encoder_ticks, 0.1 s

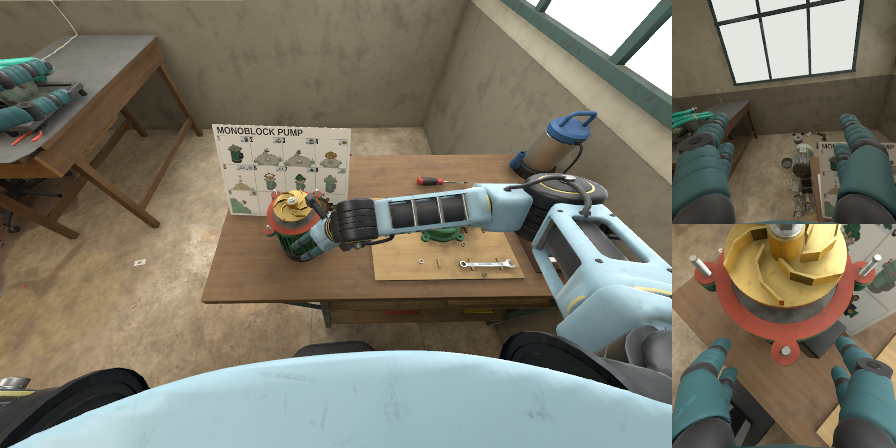R joints 70 32 -94 122 -138 68 -34, 408 19 171, 39 33 -86, 66 -75 0, 110, tips 19 -64 132, 19 62 131, -19 63 131, -19 -63 131. L joints -7 47 47 137 -128 60 -83, 477 426 527, 100 4 -7, 3 -99 -14, 112, tips 19 66 131, 19 -66 131, -19 -66 131, -19 66 131. Torso joints 769. Base. Camera 122 -4 675, 53 -4 -84, -8 -100 0
2845,2417,973,3440,482,2820,1659,110,19,-64,132,19,62,131,-19,63,131,-19,-63,131,1963,2588,2584,3607,595,2726,1103,112,19,66,131,19,-66,131,-19,-66,131,-19,66,131,769,0,0,2048

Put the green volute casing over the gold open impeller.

2845,2416,973,3440,482,2820,1659,112,19,-65,132,19,66,131,-19,66,131,-19,-66,131,1963,2588,2585,3607,595,2726,1103,112,19,66,131,19,-66,131,-19,-66,131,-19,66,131,769,0,0,2048
